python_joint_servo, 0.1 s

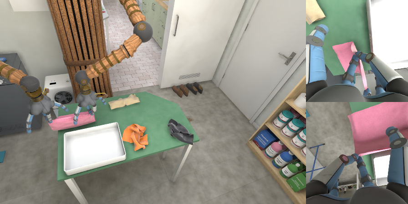R joints 62 62 -120 101 54 -69 24, 554 -281 974, 0 0 -100, 87 50 1, 0, tips 0 -7 180, 115 0 177, 0 9 183, -115 0 177. L joints 17 66 -119 89 63 -63 -63, 555 -34 970, 0 0 -100, 85 53 0, 0, tips 0 8 181, 115 0 177, 0 -6 182, -115 0 177. Torso joints 675. Base. Camera 1378 15 1860, -64 30 -70, 34 94 9
right.servo_j([1.079, 1.083, -2.095, 1.763, 0.945, -1.212, 0.411])
right.gripper.move(0.000)
right.move_thumb(0.000, -0.007, 0.180)
right.move_index(0.115, 0.000, 0.177)
right.move_middle(0.000, 0.009, 0.183)
right.move_ring(-0.115, 0.000, 0.177)
left.servo_j([0.300, 1.160, -2.071, 1.558, 1.106, -1.103, -1.103])
left.gripper.move(0.000)
left.move_thumb(0.000, 0.008, 0.181)
left.move_index(0.115, 0.000, 0.177)
left.move_middle(0.000, -0.006, 0.182)
left.move_ring(-0.115, 0.000, 0.177)
torso.move(0.675)
base.move(0.000, 0.000, 0.000)

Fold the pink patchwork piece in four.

right.servo_j([1.100, 1.086, -2.129, 1.785, 0.928, -1.201, 0.431])
right.move_thumb(0.000, 0.012, 0.168)
right.move_index(0.116, 0.000, 0.177)
right.move_middle(0.000, -0.023, 0.165)
right.move_ring(-0.116, 0.000, 0.177)
left.servo_j([0.308, 1.150, -2.087, 1.585, 1.082, -1.110, -1.070])
left.move_thumb(0.000, -0.013, 0.168)
left.move_middle(0.000, 0.023, 0.165)
left.move_ring(-0.116, 0.000, 0.177)
